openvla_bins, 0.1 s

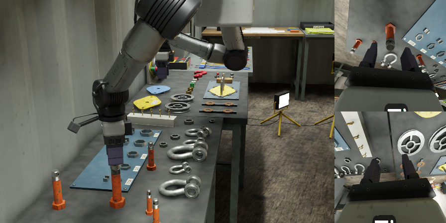R -17 -164 1847, 2 95 30, 14 -30 94, 54. L -140 115 1114, 2 95 31, -20 -30 93, 59. Base. Camera 597, -2 -95 -31

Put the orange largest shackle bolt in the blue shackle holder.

128 128 128 128 128 128 147 128 133 129 128 128 128 160 128 128 128
